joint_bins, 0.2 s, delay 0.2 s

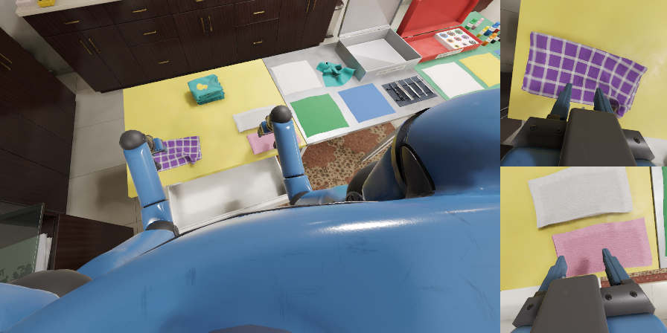R joints 6 5 105 2 -89 -5, 522 -253 913, 37 0 -93, 0 -100 0, 69. L joints 3 13 96 1 -87 -3, 575 243 919, 38 1 -92, 0 -100 -1, 43. Torso joints 730. Base. Camera 62 -18 1637, 40 -13 -91, -31 -95 0

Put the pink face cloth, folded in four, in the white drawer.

133 137 114 128 120 123 187 128 128 128 128 128 128 117 128 128 128 128
